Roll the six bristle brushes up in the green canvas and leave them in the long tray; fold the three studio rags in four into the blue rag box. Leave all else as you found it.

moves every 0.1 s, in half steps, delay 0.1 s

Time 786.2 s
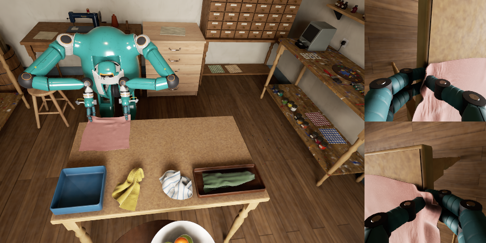C543 R371746505505589454490546588000t500493641i512506643m488506643e297678511 L425746513505588454510453412000t500509642i512493645m488493644e497687540

R500496500502500500500t500497503i500502502m500503502 L500496500t500498500i500503500m500502500
R500496500502500500500t500499502i500501501m500502501 L500496502502500500500t500496499i500504499m500504499
R500496500502500500500t500504499i500498499m500498499 L500496500502500500500t500499502i500503501m500502502
R500496500504500501500t500505498i500496499m500496499 Lt500499502m500501502
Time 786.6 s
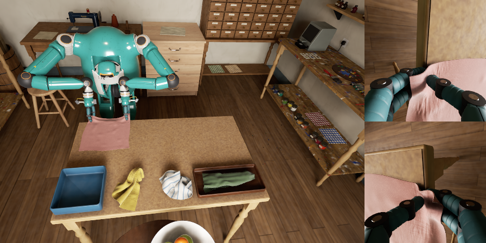C543 R371745505505589455490545589000t500490644i512508645m488508645e297677511 L425745513505589455510455411000t500510644i512493645m488493645e497686539

Rt500499502i500500502m500501502 L500498500502500500500t500498501i500502501m500502501
R500500498t500500502i500499502m500500502 Lt500496500i500504500m500505500
Ri500498502m500499502 Lt500495500i500505500m500506500
Rt500503501i500496501m500496501 Lt500495500i500506500
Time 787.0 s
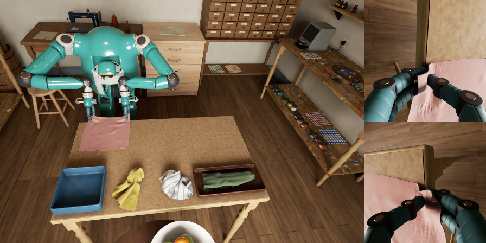C543 R371745505505590457490544589000t500491645i512507647m488508646e297677510 L425744513505590456510456411000t500509646i512495647m488494647e497685539

R500500500t500504500i500495500m500495500 L500500500t500497499i500503499m500503499
Rt500505500i500494499m500494499 Lt500488494i500510495m500510495
Rt500506499 L500500498t500480490i500517492m500516492
R500500500t500507496i500492496m500494497 Lt500476487i500520490m500520490
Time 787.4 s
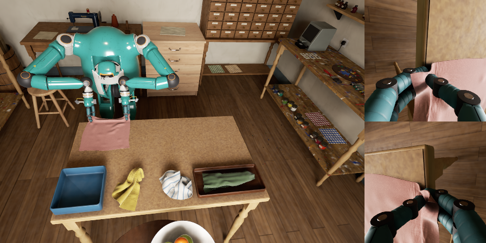C543 R371745505505590457490544589000t500492647i512505648m488505648e297676510 L425744513505590456510456411000t500508646i512496647m488495647e497685539

Rt500516492i500485493m500487494
Rt500523487i500479489m500481490
Rt500523487 Lm500519490
hold
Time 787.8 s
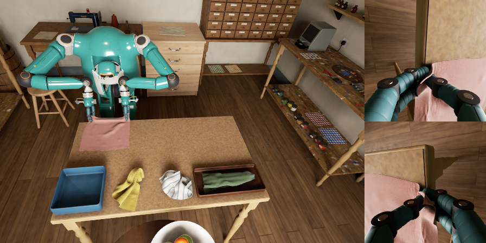C543 R371745505505590457490544589000t500494646i512504647m488503647e297676510 L425744513505590456510456411000t500508646i512498647m488496647e497685539

hold
L500502502
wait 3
R501492496502500500500 L500494498502500500500
R501484492504500501500 L501486492504500501500
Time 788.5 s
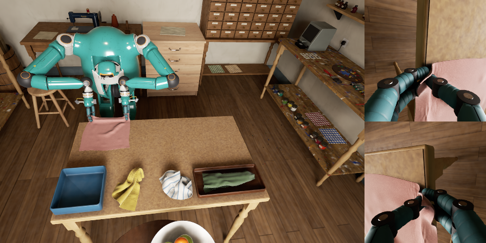C543 R371744505505590457490543590000t500494646i512503647m488503647e297676510 L425744513505590457510456411000t500508646i512498647m488496647e497685539

R501480490506500501500e501474494 L502478488506500501500
R501478490506500501500 L500476486508500501500
R502474488506500501500 L500476486508500501500
R502474486508500501500 L502474486508500501500
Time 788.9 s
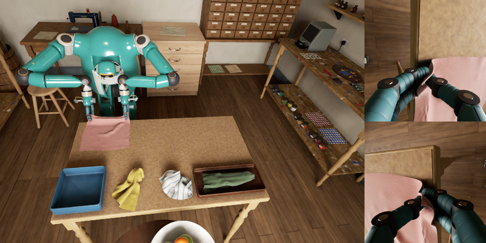C543 R371739502505592461490539591000t500494646i512503647m488503647e296671509 L425739510504592461510461408000t500507646i512498647m488496647e498681537

R502476484508500501500 L502474486508500501500e503470492
R502476484510500501500 L502476484508500501500
R502478484510500501500 L503478482510500501500
R502478484510500501500 L503478482510500501500
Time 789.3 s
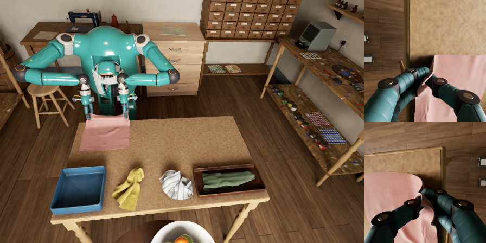C543 R371734499504594467489533594000t500494646i512503647m488503647e296665509 L426734507504595468510467406000t500507646i512498647m488496647e498675536

R503478482512500502500 L503476482510500501500
R503476480514500502500 L503476480512500502500
R503478480514500502500 L503478480514500502500
R503480480512500502500 L503480480514500502500
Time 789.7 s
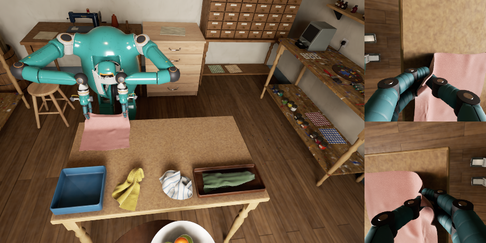C543 R372730496503597475489525596000t500494646i512503647m488503647e296662508 L426729503503597475511475404000t500508646i512498647m488496647e498672535

R503480482512500502500 L503480482512500502500
R502482484512500502500 L503482482512500502500
R502486486510500501500 L502486486510500501500
R501490490506500499500 L499490490506500501500
